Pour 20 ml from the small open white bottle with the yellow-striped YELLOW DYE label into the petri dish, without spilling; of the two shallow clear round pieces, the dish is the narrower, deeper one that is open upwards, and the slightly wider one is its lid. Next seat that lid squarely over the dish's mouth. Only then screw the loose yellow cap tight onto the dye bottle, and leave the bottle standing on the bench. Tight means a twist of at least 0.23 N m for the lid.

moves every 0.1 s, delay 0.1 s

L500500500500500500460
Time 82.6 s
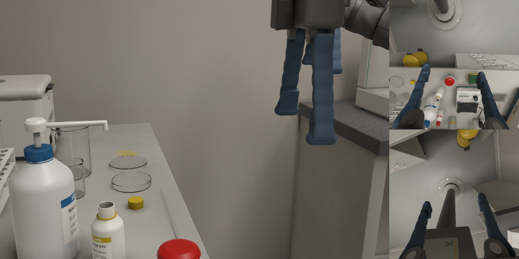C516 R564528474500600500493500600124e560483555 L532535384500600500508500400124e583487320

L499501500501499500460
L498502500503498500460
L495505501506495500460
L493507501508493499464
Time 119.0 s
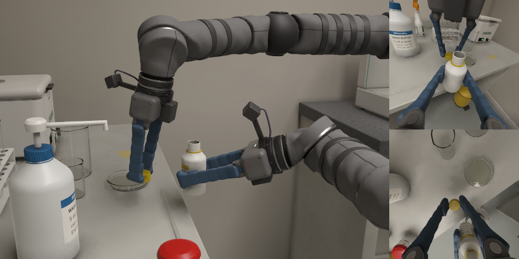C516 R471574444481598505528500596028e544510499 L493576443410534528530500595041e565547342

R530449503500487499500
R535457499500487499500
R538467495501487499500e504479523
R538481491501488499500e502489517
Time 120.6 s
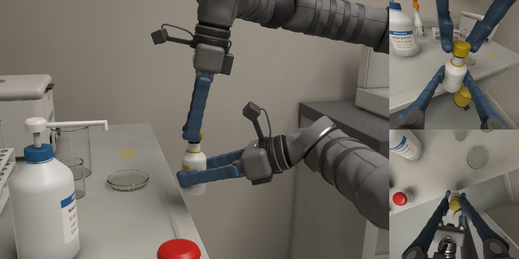C516 R496555441481598500498500600028e545497516 L493576443410534528530500595041e565547342

hold
R499501501
R499502501
R498504501
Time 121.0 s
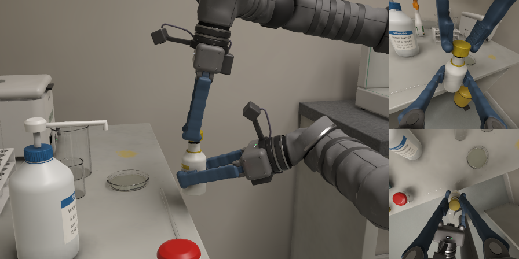C516 R496555441480598500498500600028e545497516 L493576443410534528530500595041e565547342

R498505501
R499506500
R500506500
R500506500
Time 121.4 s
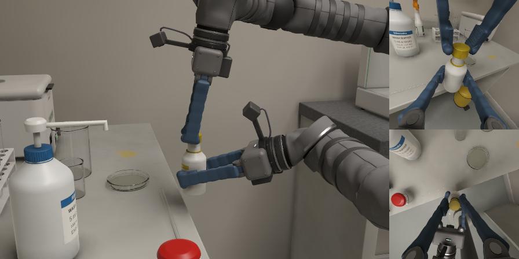C516 R495557441481598500498500600028e545498516 L493576443410534528530500595041e565547342

R500505500
R500504500
R500503500
hold
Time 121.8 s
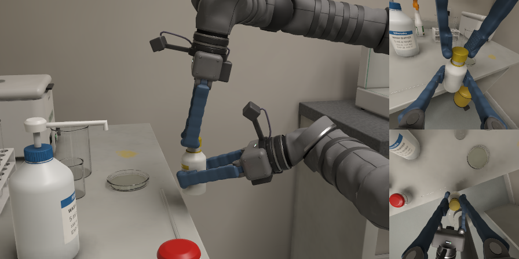C516 R495559441480598500498500600028e544499517 L493576443410534528530500595041e565547342

hold
hold
R500500500500500501510
hold
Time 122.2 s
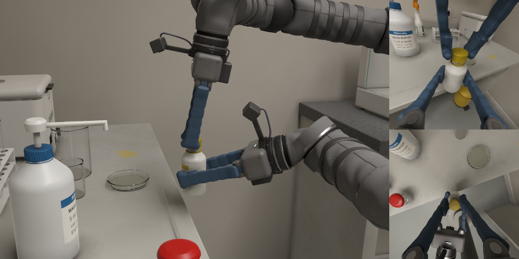C516 R495559441481598500498500600028e544500517 L493576443410533528530500595040e565547342

hold
hold
hold
hold
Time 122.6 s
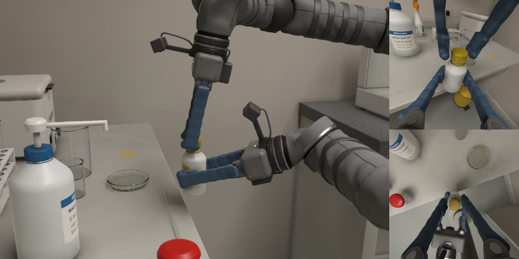C516 R495559441480598499498500600038e544500517 L493576443410534528530500595040e565547342

R500500500500500499500
R501500500500500497500
R502501500500500494500
R503501500501500490500
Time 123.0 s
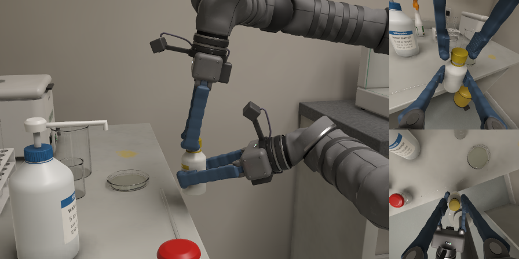C516 R495559442481598500498500600038e544500517 L493576443410534528530500595040e565547342

R504502500501500487500
R503501500501500488500
R503501500500500490500
hold
